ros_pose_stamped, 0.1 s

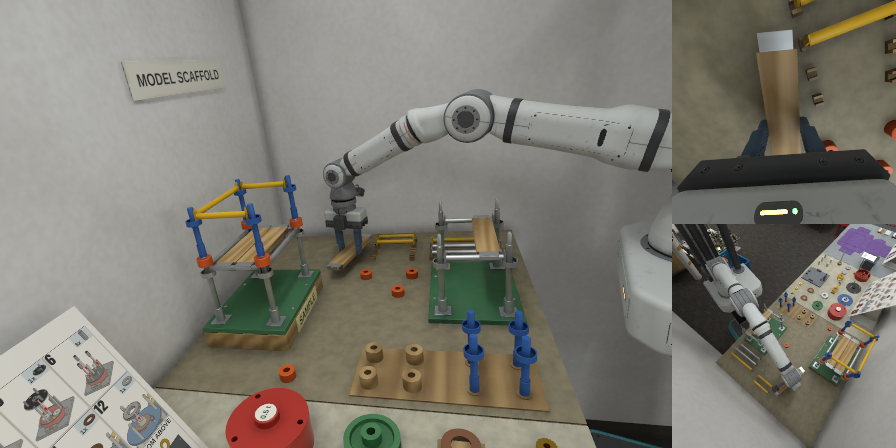R 799 -37 843, -1 0 -100, -100 -3 1, 43. Base. Camera 262 864 1317, 50 -79 -35, -86 -49 -14
pose: {position: {x: 0.7990, y: -0.0370, z: 0.8429}, orientation: {x: 0.716, y: -0.698, z: -0.002, w: 0.001}}
gripper: {position: 0.0432}
base: {forward: 0.0000, left: 0.0000, turn_left: 0.000}

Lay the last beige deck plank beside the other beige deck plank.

pose: {position: {x: 0.7982, y: -0.0370, z: 0.8443}, orientation: {x: 0.716, y: -0.698, z: -0.001, w: 0.000}}
gripper: {position: 0.0336}
base: {forward: -0.0003, left: 0.0000, turn_left: 0.000}
